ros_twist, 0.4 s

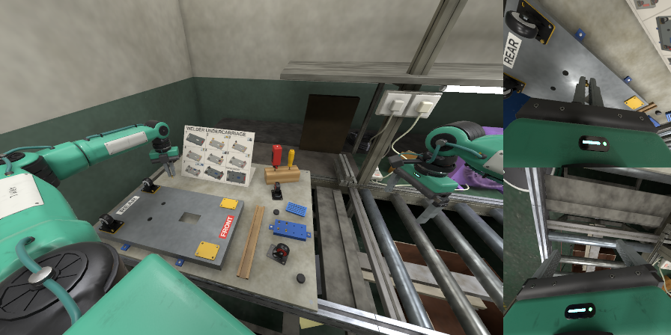R 638 -182 264, 0 -1 -100, 82 58 0, 110. L 450 666 162, -7 -9 -99, 73 -68 1, 8. Base. Camera 116 32 645, 69 41 -59, 51 -86 0

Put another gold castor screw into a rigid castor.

right_twist: {linear: {x: 0.000, y: 0.000, z: 0.000}, angular: {x: 0.00, y: 0.00, z: 0.00}}
right_gripper: {position: 0.110}
left_twist: {linear: {x: -0.040, y: 0.233, z: -0.006}, angular: {x: 0.02, y: -0.01, z: -0.02}}
left_gripper: {position: 0.000}
cmd_vel: {linear: {x: 0.000, y: 0.000}, angular: {z: 0.000}}
